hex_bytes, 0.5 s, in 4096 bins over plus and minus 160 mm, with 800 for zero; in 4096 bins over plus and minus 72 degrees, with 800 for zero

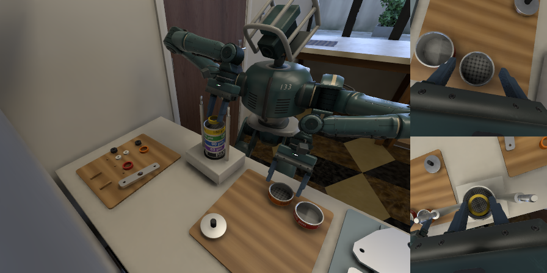R 18 347 597, -30 91 -30, -69 1 72, 41. L 231 505 413, -38 81 -44, -76 0 65, 87. Base. Camera 573, -3 59 81, 100 4 0

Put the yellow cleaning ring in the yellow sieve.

8087F5809800800800AD780080080080080080035F800800800
